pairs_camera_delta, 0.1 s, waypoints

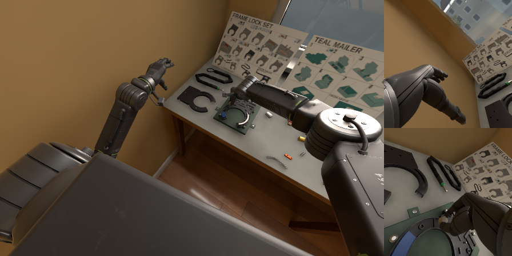R 202 -134 718, 0 54 84, 7 -84 54, 5, tips 13 26 104, 13 50 105, 6 38 53, -8 36 47, -18 35 43. L -96 -210 569, 28 -16 95, -28 93 24, 81, tips 13 10 103, 18 -89 104, 3 -90 105, -11 -90 102, -24 -88 86. Base. Camera 1365, 0 -54 -84

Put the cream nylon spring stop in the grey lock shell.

R: position x=-1 y=+0 z=+2 rotation rx=+0.3 ry=+0.0 rz=+0.0 grip=-5 thumb thumb_x=+2 thumb_y=+13 thumb_z=-4 index index_x=+3 index_y=-14 index_z=-5 middle middle_x=+0 middle_y=+0 middle_z=+0 ring ring_x=+0 ring_y=+0 ring_z=+0 little little_x=+1 little_y=-1 little_z=+1 | L: position x=+1 y=+0 z=+0 thumb thumb_x=+0 thumb_y=+0 thumb_z=+0 | base forward=+0 left=+1 turn_left=+0.0
